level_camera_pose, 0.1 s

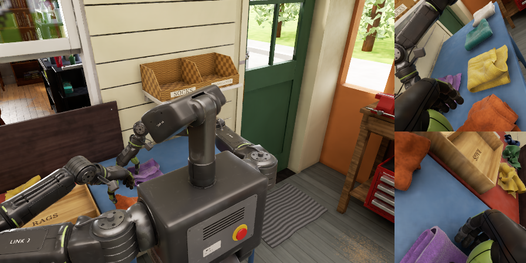R -301 706 954, 8 99 14, -85 14 -50, 31, tips 15 24 124, 21 70 125, 4 70 125, -13 70 121, -27 73 109. L -273 623 736, -1 99 17, -52 14 -84, 60, tips 15 -9 124, 21 -84 125, 4 -84 125, -12 -85 121, -27 -87 109. Base. Camera 1536, -1 46 89, 100 2 0
R425676488508599514415514450031t500500500i500500500m500500500r500500500l500500500 L432656434499599517448514416060t500500500i500500500m500500500r500500500l500500500 B500500500

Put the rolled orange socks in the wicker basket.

R425677488508599513414514450032
